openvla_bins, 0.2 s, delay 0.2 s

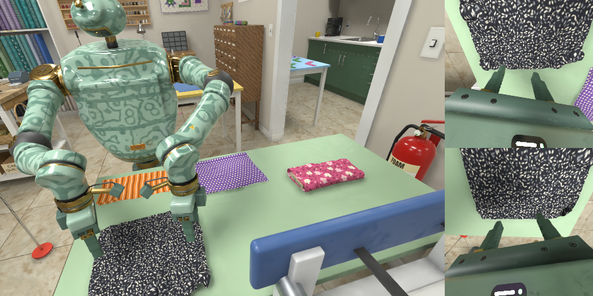R -313 230 542, 5 88 47, 53 37 -76, 70. L -76 201 559, 9 89 44, 4 -45 89, 55. Base. Camera 1338, -5 -86 -51

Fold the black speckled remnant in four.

128 132 125 133 151 141 163 127 128 134 132 106 119 128 128 128 128
